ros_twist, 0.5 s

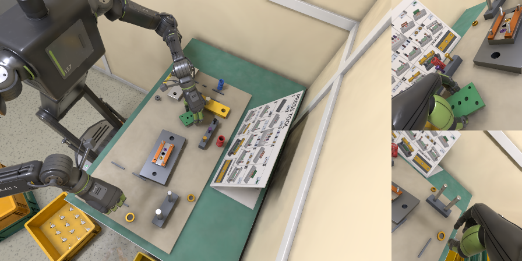R 461 -324 176, 0 0 -100, 100 9 0, 11, tips 15 28 125, 15 66 125, 6 43 74, -10 40 66, -22 39 59. L 498 148 34, 0 0 -100, -89 46 0, 52, tips 15 -14 124, 24 -80 125, 7 -81 125, -10 -42 56, -22 -42 51. Base. Camera 719 -380 972, -16 44 -88, 89 46 7

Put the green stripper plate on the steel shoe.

right_twist: {linear: {x: 0.000, y: 0.000, z: 0.000}, angular: {x: 0.00, y: 0.00, z: 0.00}}
right_gripper: {position: 0.011}
right_thumb: {thumb_x: 0.000, thumb_y: 0.000, thumb_z: 0.000}
right_index: {index_x: 0.000, index_y: 0.000, index_z: 0.000}
right_middle: {middle_x: 0.000, middle_y: 0.000, middle_z: 0.000}
right_ring: {ring_x: 0.000, ring_y: 0.000, ring_z: 0.000}
right_little: {little_x: 0.000, little_y: 0.000, little_z: 0.000}
left_twist: {linear: {x: 0.000, y: -0.003, z: 0.020}, angular: {x: 0.00, y: 0.00, z: 0.00}}
left_gripper: {position: 0.037}
left_thumb: {thumb_x: 0.000, thumb_y: 0.000, thumb_z: 0.000}
left_index: {index_x: 0.000, index_y: 0.000, index_z: 0.000}
left_middle: {middle_x: 0.000, middle_y: 0.000, middle_z: 0.000}
left_ring: {ring_x: 0.000, ring_y: 0.000, ring_z: 0.000}
left_little: {little_x: 0.000, little_y: 0.000, little_z: 0.000}
cmd_vel: {linear: {x: 0.000, y: 0.000}, angular: {z: 0.000}}
